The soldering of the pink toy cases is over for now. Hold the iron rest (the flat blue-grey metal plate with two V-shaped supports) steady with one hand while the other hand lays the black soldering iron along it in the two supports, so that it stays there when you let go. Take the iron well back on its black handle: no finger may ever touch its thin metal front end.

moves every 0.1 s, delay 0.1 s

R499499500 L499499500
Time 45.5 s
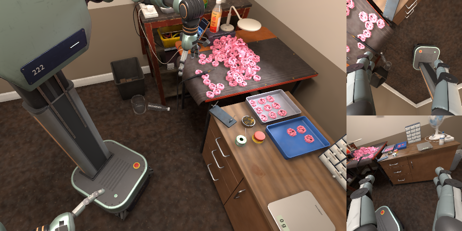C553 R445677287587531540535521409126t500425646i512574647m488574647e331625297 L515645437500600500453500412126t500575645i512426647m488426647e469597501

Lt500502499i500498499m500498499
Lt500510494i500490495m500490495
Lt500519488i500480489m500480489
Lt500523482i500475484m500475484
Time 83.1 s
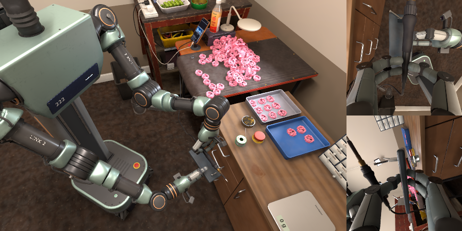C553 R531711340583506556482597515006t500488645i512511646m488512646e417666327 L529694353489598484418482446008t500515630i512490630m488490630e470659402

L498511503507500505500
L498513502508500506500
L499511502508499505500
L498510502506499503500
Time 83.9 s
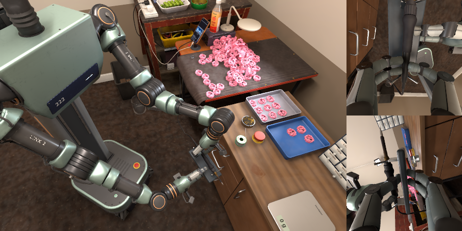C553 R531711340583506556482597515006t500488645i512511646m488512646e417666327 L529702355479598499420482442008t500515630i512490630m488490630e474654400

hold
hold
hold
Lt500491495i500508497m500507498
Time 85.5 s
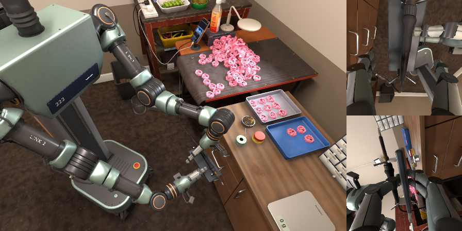C553 R531712340583506556482597516006t500488645i512511646m488513646e418666327 L529702355480598499420483442124t500571646i512430648m488430648e474653399

L501501493502502496500t500491499i500509499m500509499
L502501492502502495500t500493499i500510499m500510499
L502501492502502495500t500494500i500510500m500511500
L502503493502502496500t500494500i500504500m500505500
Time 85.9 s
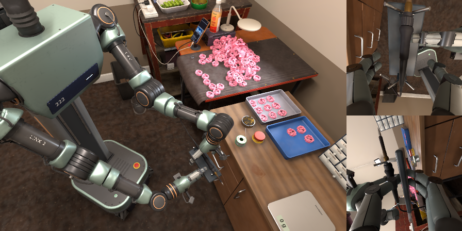C553 R531712340583506556482597516006t500488645i512511646m488513646e418666327 L531704351486599503417490445095t500558645i512445647m488445647e474651396

L501506494502501496500t500493500i500505500m500505500
L500508496t500501500i500503500
L499508499t500494501i500510500m500510500
L499507501t500498500i500501500m500501500
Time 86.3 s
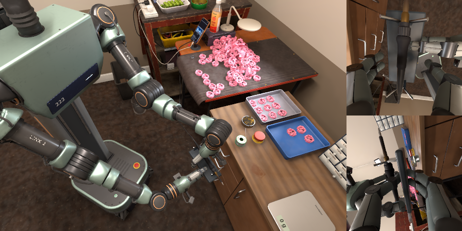C553 R531712340583506556482597516006t500488645i512511646m488513646e418666327 L531707349490599505416494445088t500555646i512449647m488450647e473650394

L499506501t500496500i500503500m500503500
L499504501i500497500m500496500
hold
hold
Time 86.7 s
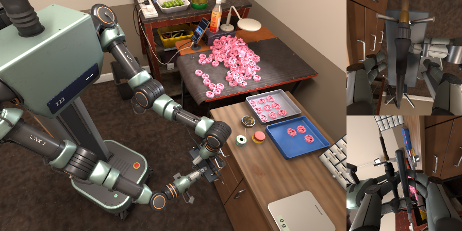C553 R531712340583506556482597516006t500488645i512511646m488513646e418666327 L531709349490599505417494445082t500551646i512452647m488452647e473650394

Lm500499500
hold
hold
hold
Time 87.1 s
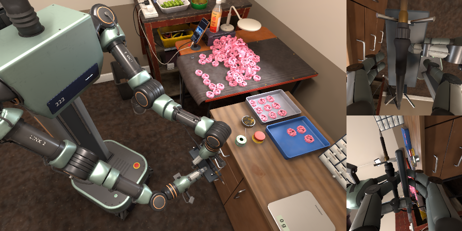C553 R531712340583506556482597516006t500488645i512511646m488513646e418666327 L531709349490599505417494445083t500551646i512450647m488450647e473650394

hold
hold
hold
hold
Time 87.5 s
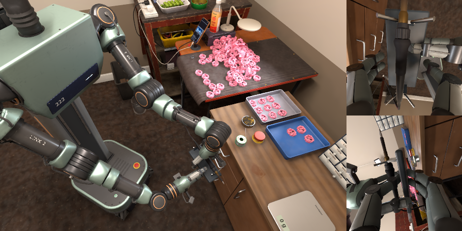C553 R531712340583506556482597516006t500488645i512511646m488513646e418666327 L531709349490599505417494445083t500551646i512450647m488450647e473650394

hold
Ri500485494
Lt500498500i500501500m500501500
L499499501499501500500t500490500i500509500m500510500
